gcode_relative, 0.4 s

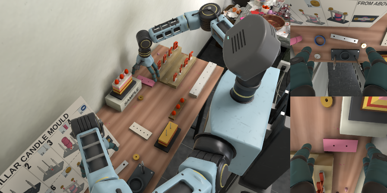R 518 -255 70, -1 1 -100, 100 1 -1, 112, tips 19 -66 131, 19 66 131, -19 66 131, -19 -66 131. L 402 299 204, 0 0 -100, -6 -100 0, 112, tips 19 66 131, 19 -66 131, -19 -66 131, -19 66 131. Base. Camera 86 518 974, 31 -55 -78, -89 -46 -3

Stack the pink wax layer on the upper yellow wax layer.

T1 G91 G1 X2.1 Y-1.1 Z-20.1 A-0.3 B0.1 C-1.0 S111.7
